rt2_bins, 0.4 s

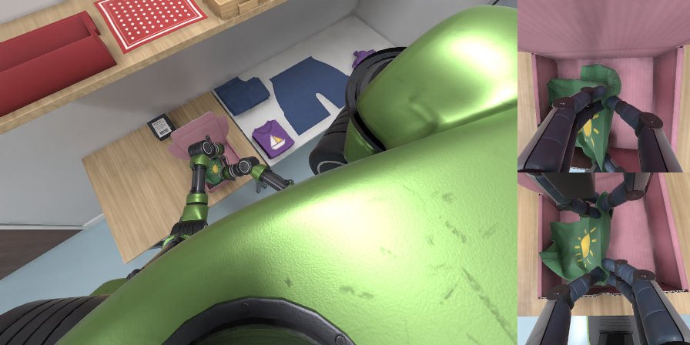R 425 -48 889, 49 11 -86, 1 -99 -12, 0, tips 0 -7 144, 12 6 148, -12 7 148. L 530 -48 890, 29 12 -95, -8 -99 -15, 0, tips 0 11 145, 12 -5 147, -12 -4 148. Base. Camera 76 -30 1770, 26 -18 -95, -56 -83 0

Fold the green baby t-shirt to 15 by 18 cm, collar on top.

0 128 112 118 109 130 129 255 128 128 128 128 128 128 128 128 128 127 112 118 108 129 129 255 128 128 128 128 128 128 128 128 128 128 128 128
